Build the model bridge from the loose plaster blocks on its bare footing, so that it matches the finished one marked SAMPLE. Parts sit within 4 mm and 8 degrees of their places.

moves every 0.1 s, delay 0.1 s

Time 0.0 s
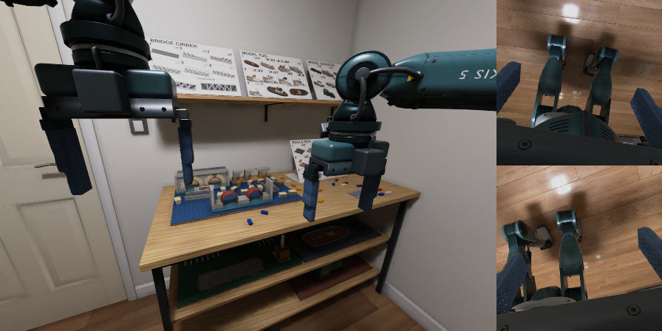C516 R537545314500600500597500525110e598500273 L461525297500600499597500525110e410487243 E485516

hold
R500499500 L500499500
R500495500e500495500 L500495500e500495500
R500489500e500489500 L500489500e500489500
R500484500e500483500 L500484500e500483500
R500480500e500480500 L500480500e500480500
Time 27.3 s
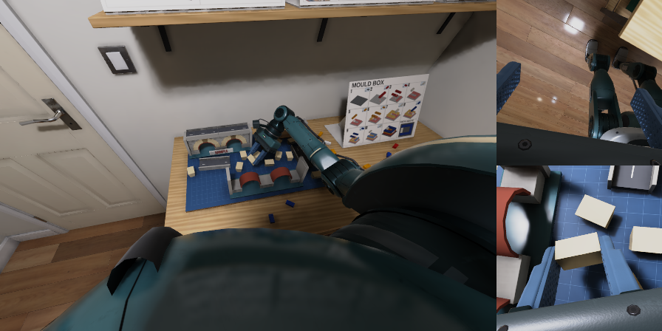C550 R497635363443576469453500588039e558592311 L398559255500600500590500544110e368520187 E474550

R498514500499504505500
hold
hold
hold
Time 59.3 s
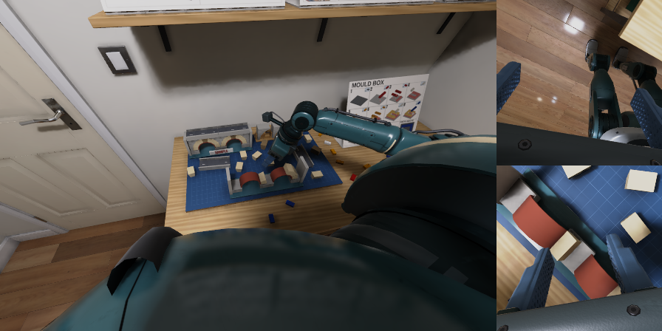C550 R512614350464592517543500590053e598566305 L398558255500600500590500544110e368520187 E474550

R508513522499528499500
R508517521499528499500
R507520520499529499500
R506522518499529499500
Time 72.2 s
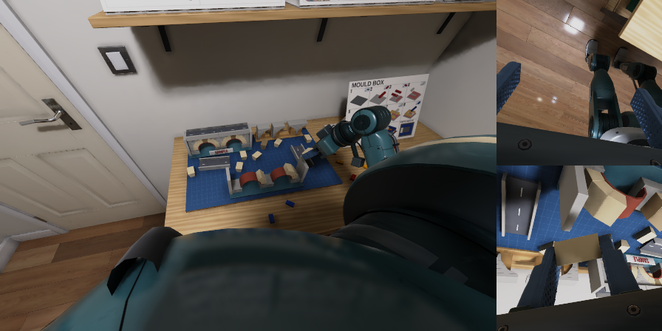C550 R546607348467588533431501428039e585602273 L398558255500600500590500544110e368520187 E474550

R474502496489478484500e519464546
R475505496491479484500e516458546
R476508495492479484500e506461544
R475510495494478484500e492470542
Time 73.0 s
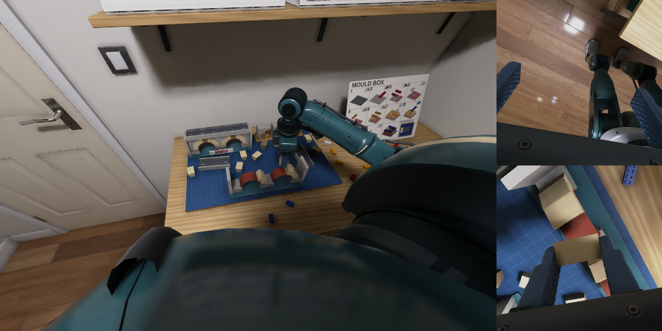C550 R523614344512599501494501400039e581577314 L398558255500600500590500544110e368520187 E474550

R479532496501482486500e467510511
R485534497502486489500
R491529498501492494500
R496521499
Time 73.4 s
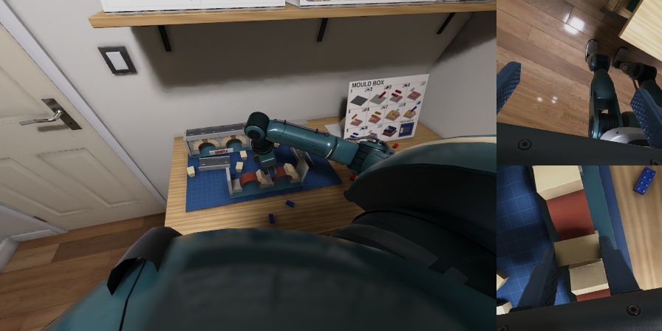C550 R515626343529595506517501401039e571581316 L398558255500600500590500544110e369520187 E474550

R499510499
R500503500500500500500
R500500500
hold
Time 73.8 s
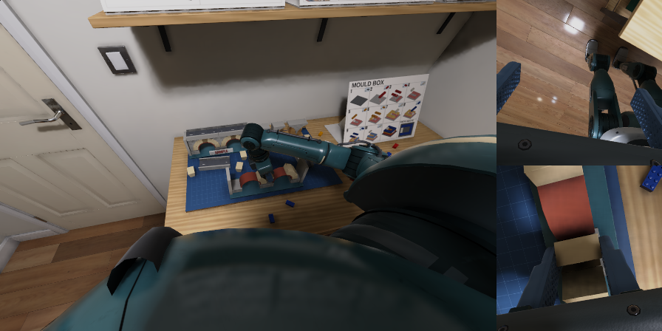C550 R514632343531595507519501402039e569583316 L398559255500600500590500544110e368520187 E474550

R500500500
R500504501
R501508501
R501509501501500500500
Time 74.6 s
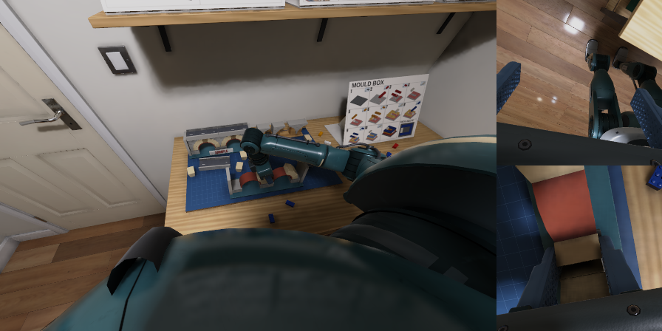C550 R515636343531595508519502402039e569584315 L398559255500600500590500544110e368520187 E474550

hold
hold
R500500500500500500514
hold
hold
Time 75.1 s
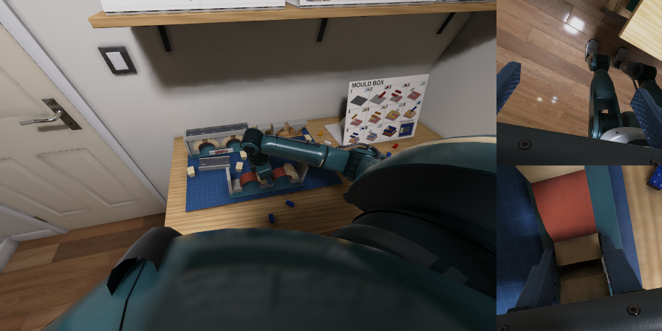C550 R515636343531595508519502402046e569584315 L398559255500600500590500544110e368520187 E474550

hold
R500495500
R500485500
R500472501499501502500
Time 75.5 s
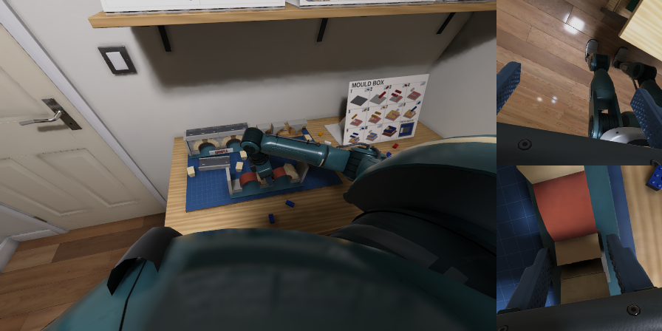C550 R515633343531595508519502402053e570583315 L398559255500600500590500544110e368520187 E474550

R501460502499502504500e506485508
R502452505499505507500e513472513
R504448510498508512500e521460514
R507454519498511517500e530459507
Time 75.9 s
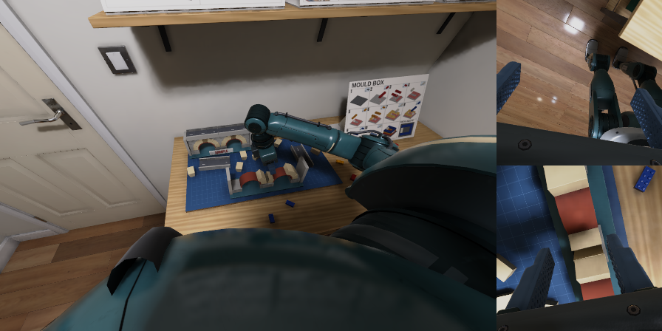C550 R515614345521598504512502401053e575572320 L398559255500600500590500544110e368520187 E474550

R511465531498513521500e532469497
R514479539499514524500
R514491543500515524500
R514499544502515524500
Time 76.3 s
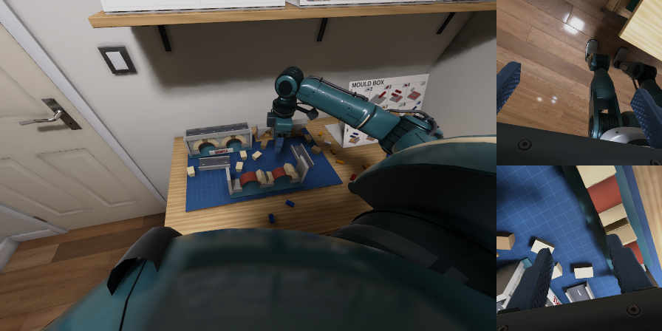C550 R520604359492600502494501400053e585563318 L398558255500600500590500544110e368520187 E474550

R514501544504514524500
R515503544506514524500
R514506544507514524500
R514514544507514523500e506513488
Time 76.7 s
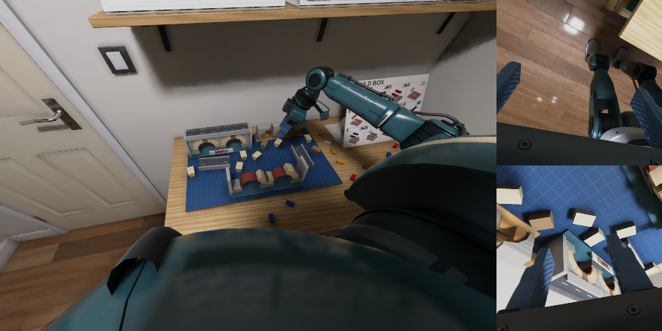C550 R526604378460591512473501404053e594562312 L398558255500600500590500544110e368520187 E474550

R513522544508515522500
R512533540509514521500
R510543532510512518500
R507548522508509513500
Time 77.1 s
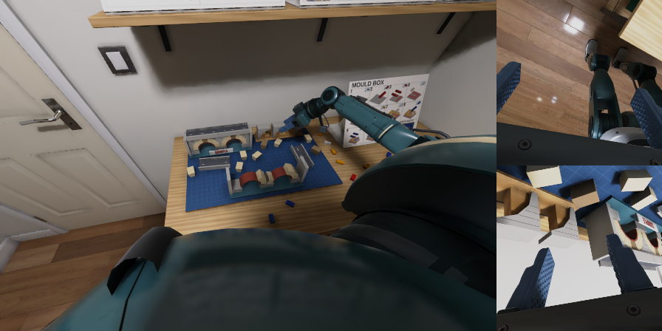C550 R533617397436569535452500412053e593573307 L398558255500600500590500544110e368520187 E474550

R504547512505506508500
R501538505503504505500
R499528501
R499517500
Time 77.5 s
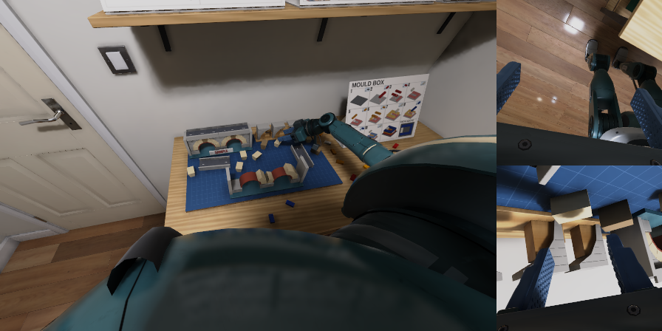C550 R534633400433561542446499416053e586583305 L398558255500600500590500544110e368520187 E474550

hold
hold
hold
R500501500
hold
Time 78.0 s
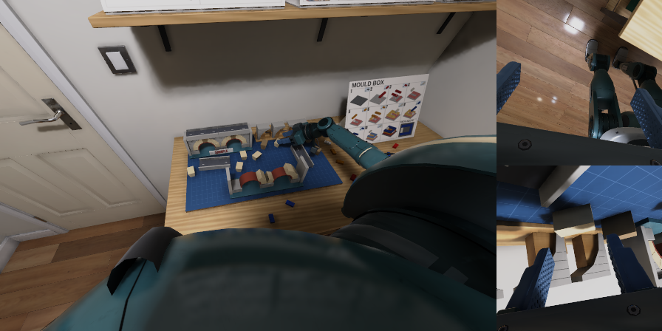C550 R534635400433561542446500416053e586583305 L398558255500600500590500544110e368520187 E474550

hold
R498505501501500500500
R496511503
R495514504
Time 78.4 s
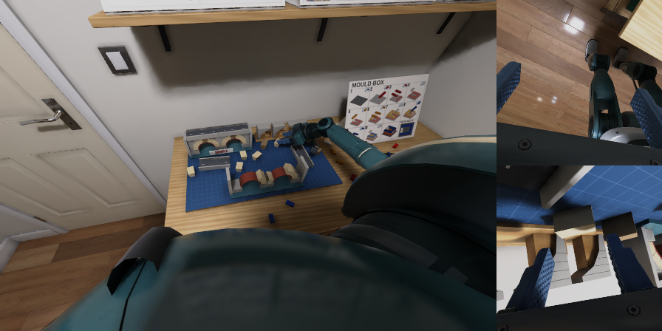C550 R533636400433561543446500416053e584585306 L398558255500600500590500544110e368520187 E474550

R495514504
R496512503
R497509502
R499505501
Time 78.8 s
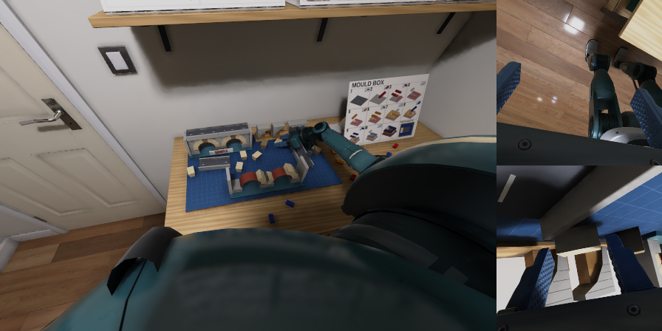C550 R532642402433561543446500416053e580586307 L398558255500600500590500544110e368520187 E474550

R499504501
hold
hold
hold
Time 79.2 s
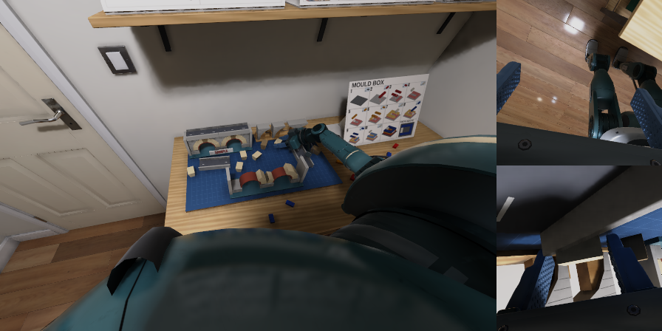C550 R531643402433561543446500416053e578587308 L398558255500600500590500544110e368520187 E474550

R500500500500500500482
hold
hold
hold
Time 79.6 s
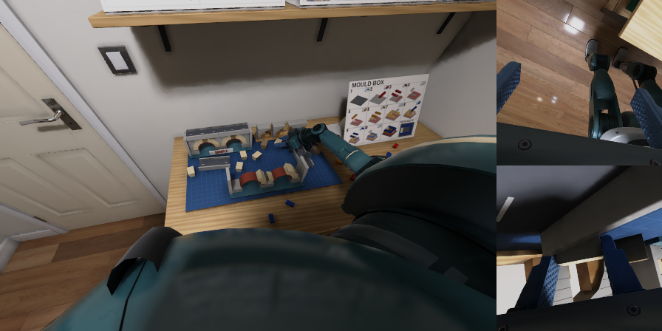C550 R531643402433561543446500416039e578587308 L398558255500600500590500544110e368520187 E474550

hold
hold
R500495499500499500500
R500486498500498499500
R499477492498495495500
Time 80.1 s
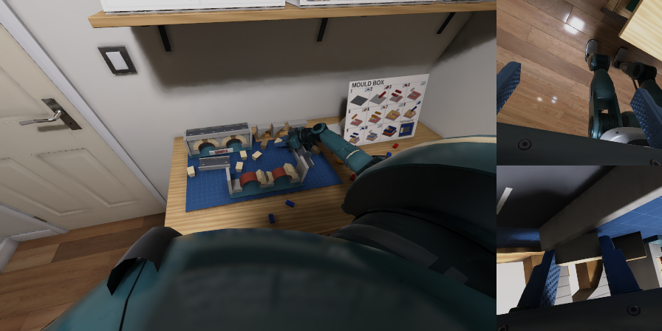C550 R531641402433562542447501415039e580586307 L398558255500600500590500544110e368520187 E474550

R496471480494490490500
R493471467492486485500
R490475455492484482500
R488480448493483481500e522472500
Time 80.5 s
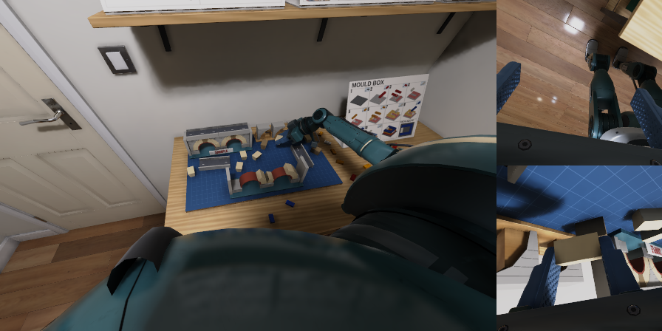C550 R528629389441577524464502407039e590576307 L398558255500600500590500544110e368520187 E474550

R488484445493483481500
R488487445495483480500
R487490445496483480500
R487494446497483480500
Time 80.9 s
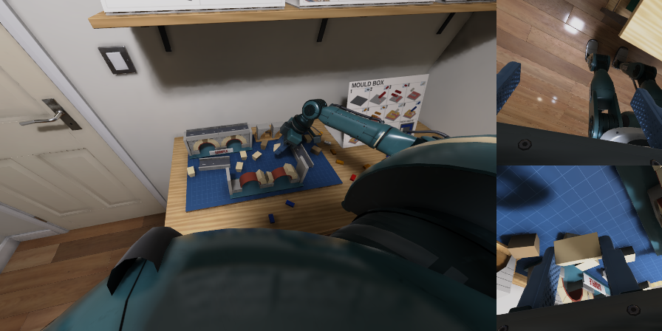C550 R523624369459591508485502401039e595569307 L398559255500600500590500544110e368520187 E474550

R487498447498482479500
R488501454500483480500
R490505464501486483500
R494509476501490487500
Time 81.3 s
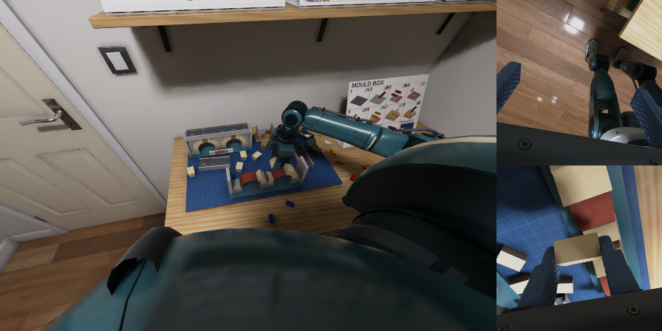C550 R518624346489599501512502401039e591570311 L398559255500600500590500544110e368520187 E474550

R497511488500493492500
R498509496500496496500
hold
hold
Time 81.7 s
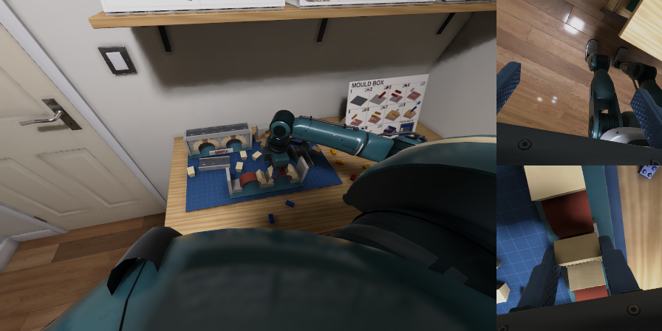C550 R517627343497600501519501402039e588572312 L398559255500600500590500544110e368520187 E474550

hold
R500504501
R499508502
R499509501
R500507500
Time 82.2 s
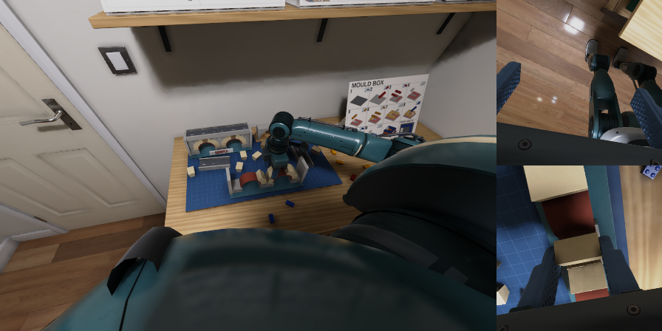C550 R516629344497600501519501402039e587573312 L398559255500600500590500544110e368520187 E474550

R500505500
R500503500
hold
hold
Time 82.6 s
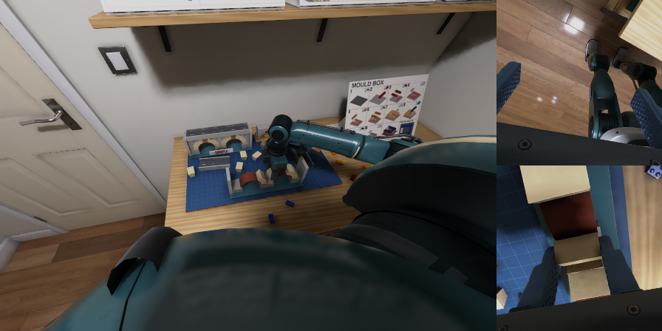C550 R516631344497600501519501402039e587574311 L398559255500600500590500544110e368520187 E474550

hold
R500500500500500500514
hold
hold
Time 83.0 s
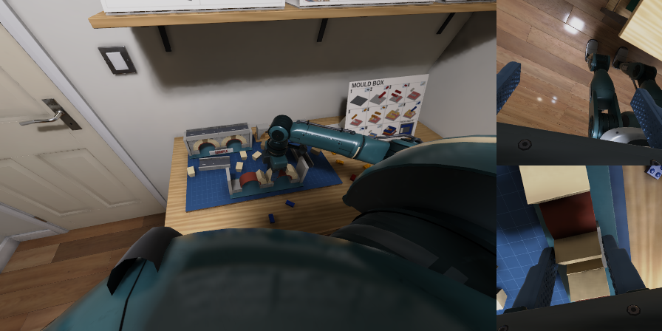C550 R516631344497600501519501402050e587574311 L398559255500600500590500544110e368520187 E474550

hold
R500495500
R500485500
R497473501499499502500
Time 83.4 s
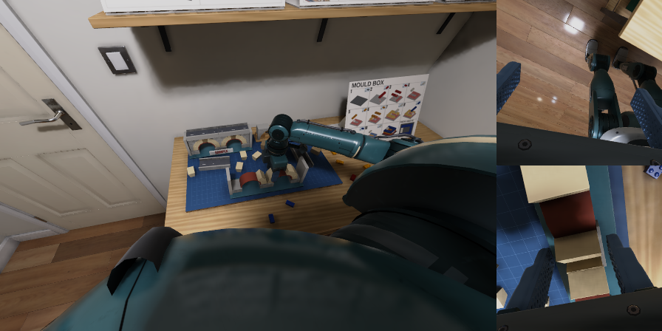C550 R516628344497600501519502402053e587573312 L398559255500600500590500544110e368520187 E474550

R490463502499498505500
R477461503498497508500
R461467506497497510500e478500516
R449479508497497510500
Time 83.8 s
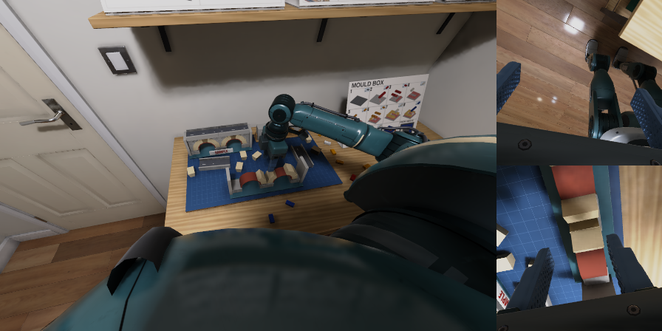C550 R507613345486599498523501403053e582571316 L398559255500600500590500544110e368520187 E474550

R444490509498497509500
R442499509498497508500
R442505509498498508500
R443510509498498508500
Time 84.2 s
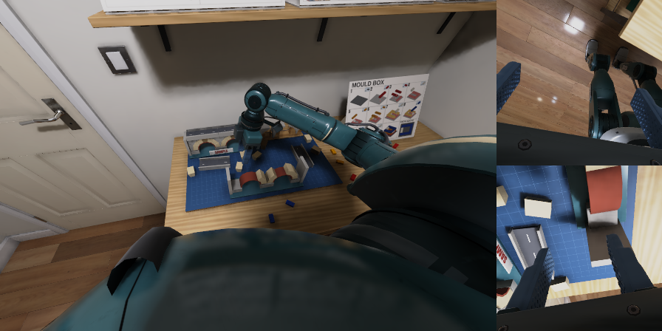C550 R485610349476597494526500404053e568574321 L398558255500600500590500544110e368520187 E474550

R444513509499498508500
R444516509499498508500
R445519510498498508500
R446522510498497508500
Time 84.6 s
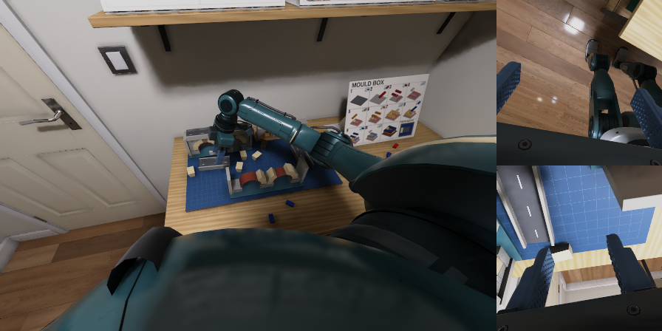C550 R458617353465593489530500405053e544579323 L398558255500600500590500544110e368520187 E474550

R448525509498497508500
R453526508498498509500
R461526507498498509500
R473524506498498509500
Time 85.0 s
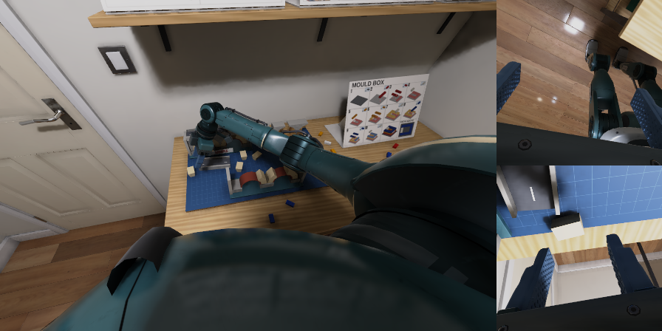C550 R440626355456588484534500406053e529579321 L398558255500600500590500544110e369520187 E474550

R486520504499498507500
R496515502500499504500
R500507501500500502500
hold
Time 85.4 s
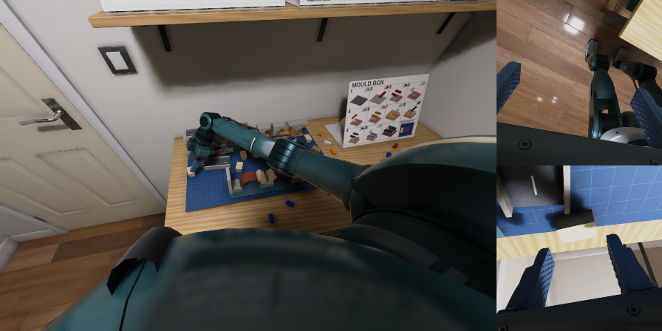C550 R434634356449584481536501407053e520579318 L398558255500600500590500544110e368520187 E474550

R500500501
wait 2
R499506500
R497512499
R496516498
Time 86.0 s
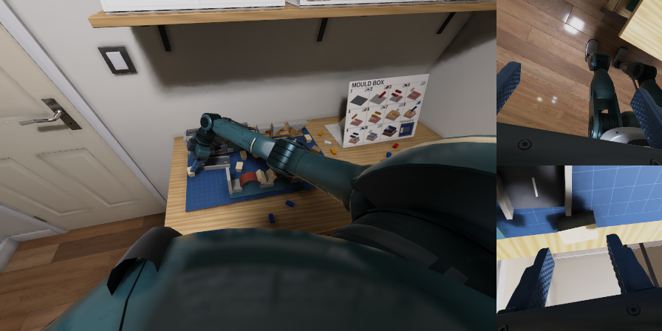C550 R434635357449584481536501407053e519580318 L398558255500600500590500544110e368520187 E474550

R496516498
R497513499
R498509500
R498505500
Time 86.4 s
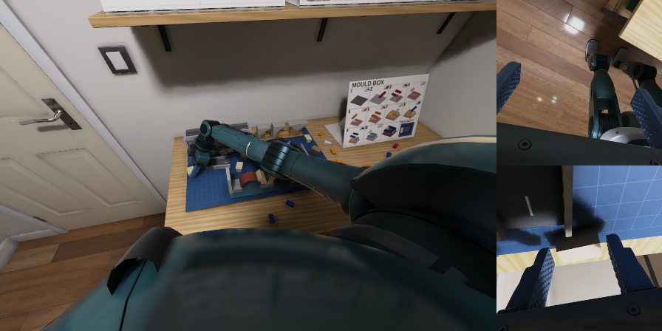C550 R433641356449584481536501407053e515580316 L398558255500600500590500544110e368520187 E474550

R499504500
hold
hold
hold
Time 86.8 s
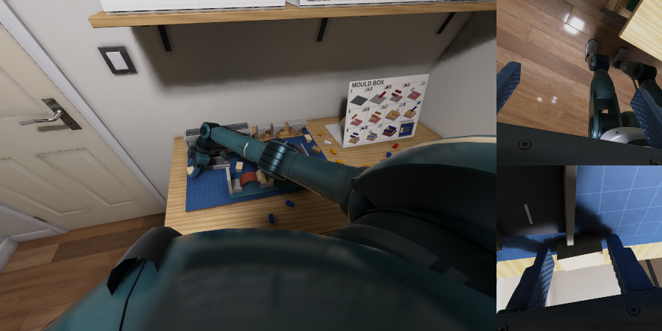C550 R432643356449584481536501407053e514579316 L398558255500600500590500544110e368520187 E474550

R500500500500500500482
hold
hold
hold
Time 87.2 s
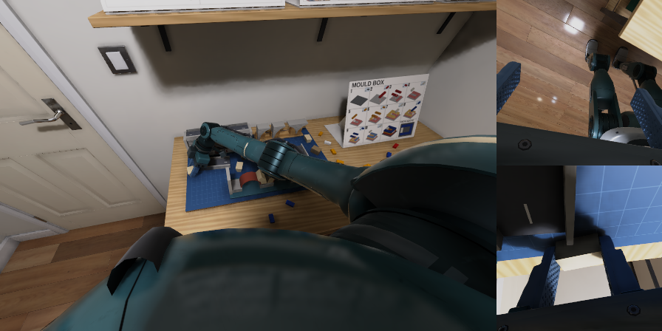C550 R432643356449584481536501407040e514579316 L398558255500600500590500544110e368520187 E474550

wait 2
R500495499500499500500
R501485499500499499500
R505480498503497494500e509495509
R510482497506493486500e502488508
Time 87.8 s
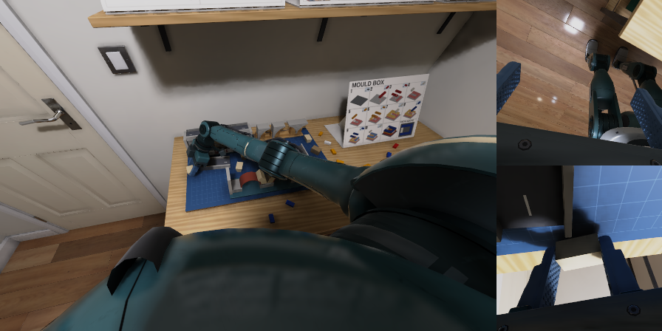C550 R432640356450584481537501407039e515580316 L398558255500600500590500544110e368520187 E474550

R512488495509490481500e494485507
R513492494511489478500e490485504
R515495493513489477500e489487502
R515496493514488477500
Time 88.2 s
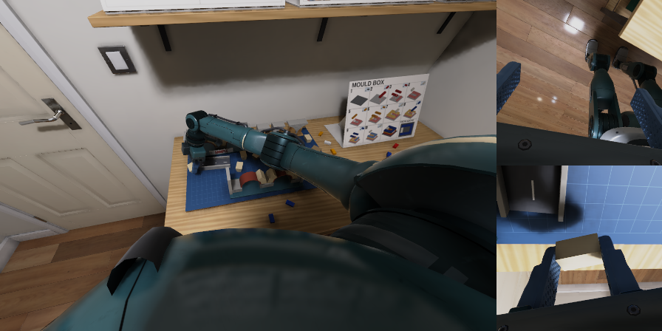C550 R438634353479597490550502414039e513573320 L398558255500600500590500544110e368520187 E474550

R515498493515488478500
R515499494516488479500
R515501493516488479500
R514502494517489480500
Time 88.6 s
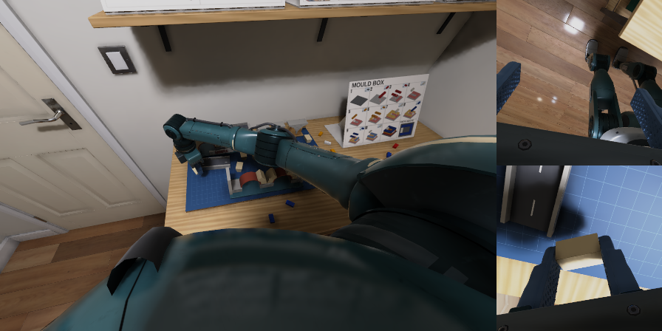C550 R444634351507599509564502423039e510571319 L398558255500600500590500544110e368520187 E474550

R514502494519489481500
R514503493519489482500
R513504493518489484500
R512505494517490487500e496504496
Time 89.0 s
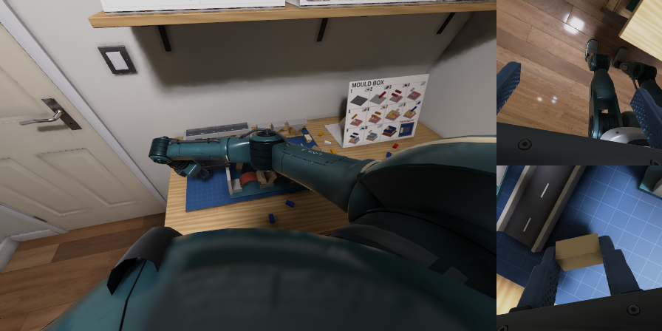C550 R450635348532585541578502437039e506573316 L398558255500600500590500544110e368520187 E474550

R509507496513493490500
R506508498508496494500
R503508498504498497500
hold
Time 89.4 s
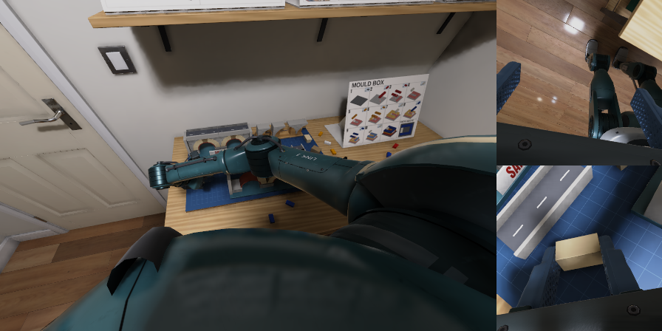C550 R453637346537573558583502445039e505574314 L398558255500600500590500544110e368520187 E474550

hold
hold
R499505500
R499509500
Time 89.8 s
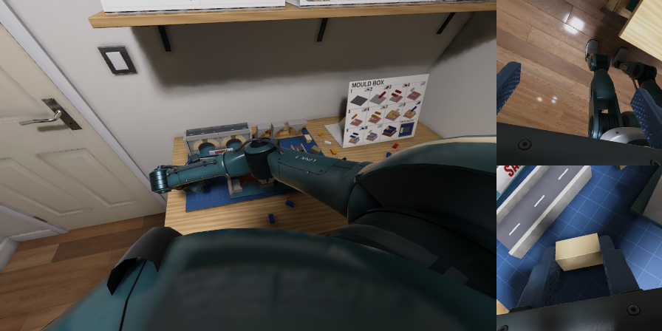C550 R453639346537572559584502445039e505575313 L398558255500600500590500544110e368520187 E474550

R500510500500500499500
R500508500
R500505500
R500503500
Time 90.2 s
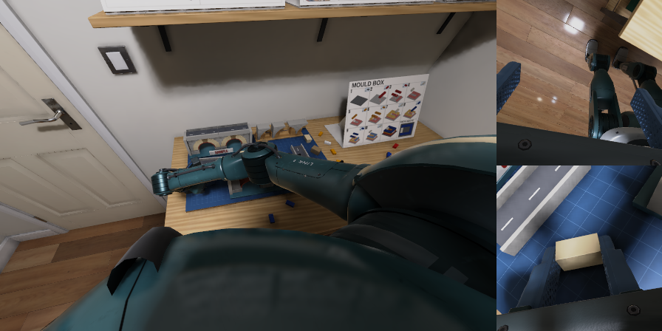C550 R453642346538572559584501445039e504577311 L398558255500600500590500544110e368520187 E474550

hold
hold
R500500500500500500510
R500500500500501500509
hold
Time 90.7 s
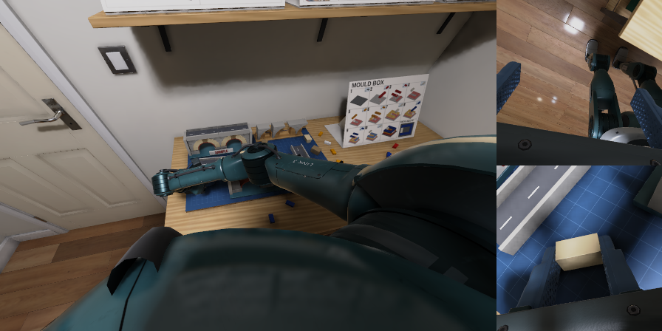C550 R453643346538571559584501445046e503577311 L398558255500600500590500544110e368520187 E474550

hold
R500500500499500501500
R500501500494499504500
R500501500489499507500
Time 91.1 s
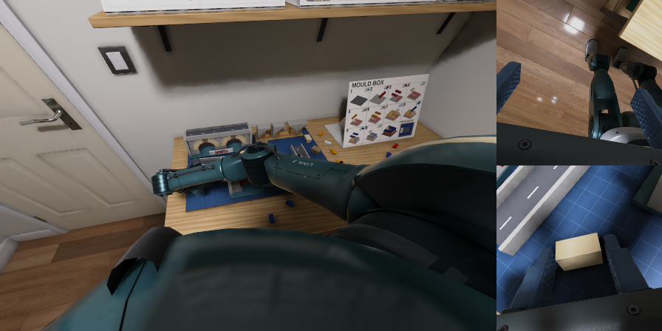C550 R453643346537573557583501445048e505577312 L398558255500600500590500544110e368520187 E474550

R500500500484500511500
R499500500480500513500
R499500500479500514500
R499500499479500514500e525498513
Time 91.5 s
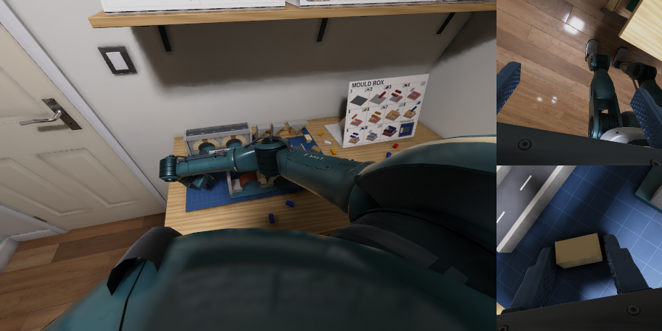C550 R453643346526588541583501445048e512576317 L398558255500600500590500544110e368520187 E474550

R500500499482500512500
R500500500486500510500
R500500499492500506500
hold
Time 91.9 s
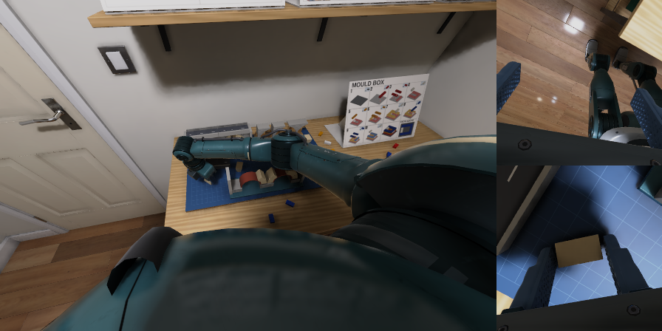C550 R453643346508599515583502445048e522576321 L398558255500600500590500544110e368520187 E474550

hold
R500501500
R500501500500500500487
hold
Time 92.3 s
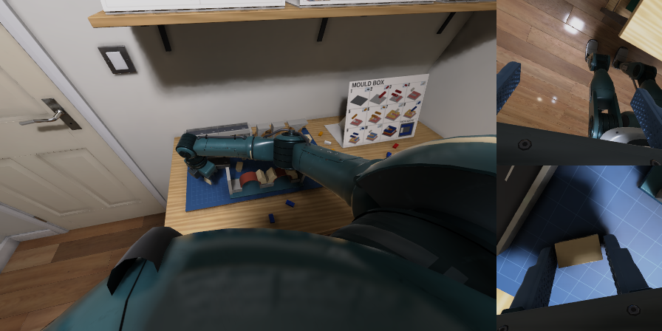C550 R453643346507599514583502445047e522576321 L398558255500600500590500544110e368520187 E474550

hold
hold
R500498500
R500489500
R501478500500501499500
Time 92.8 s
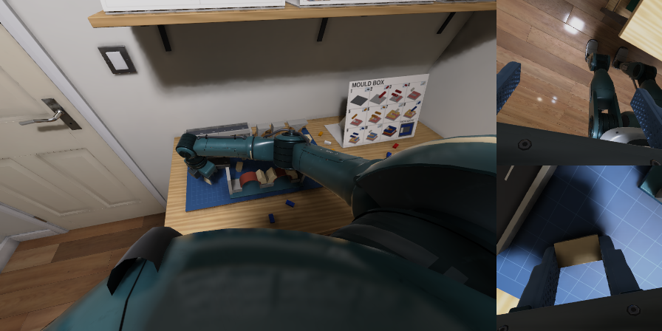C550 R453641345507599514583502445039e522576322 L398558255500600500590500544110e368520187 E474550

R501464501500503499500
R502452502500505500500
R506444504500510500500e506478512
R510442506499514500500e506475513
